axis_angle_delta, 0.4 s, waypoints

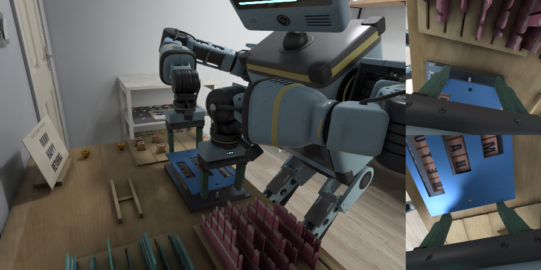R 452 -88 50, 0 3 -100, 100 -6 0, 80. L 467 155 50, 0 -2 -100, 100 -6 1, 80. Base. Camera 752 587 398, -44 -82 -38, -89 46 3

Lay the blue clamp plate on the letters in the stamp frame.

right position: -0.1 0.5 -0.7; rotation: 0.94 0.10 0.32 1.2
left position: -0.2 -0.5 -0.7; rotation: -0.95 0.06 0.30 1.0; gripper: 8.0
base: 0.0 0.0 0.0
